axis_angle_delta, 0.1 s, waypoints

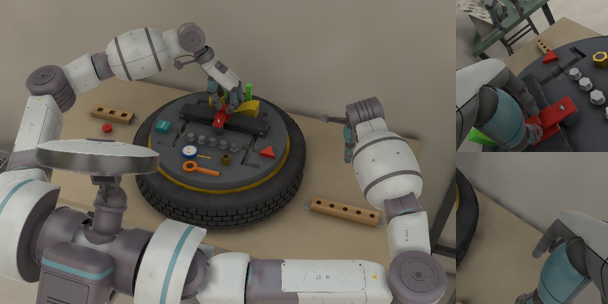R 729 -478 237, 0 -1 -100, 100 0 0, 45, tips 22 13 153, 22 103 155, 9 55 93. L 795 -58 228, 1 0 -100, 4 100 0, 14, tips 22 -41 153, 29 -76 154, 6 -75 155. Base. Camera -501 -511 1359, 68 23 -70, 32 -95 0

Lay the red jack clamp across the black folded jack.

right position: 0.0 0.0 0.0; rotation: 0.59 0.31 -0.74 0.3; gripper: 4.5; thumb: 0.0 0.0 0.0; index: 0.0 0.0 0.0; middle: 0.0 0.0 -0.1
left position: 0.0 0.0 -0.1; rotation: 0.70 0.70 -0.14 0.1; gripper: 0.0; thumb: 0.1 -1.2 -0.3; index: 0.0 0.8 -0.2; middle: 0.0 0.5 -0.2
base: 0.0 -0.1 0.0
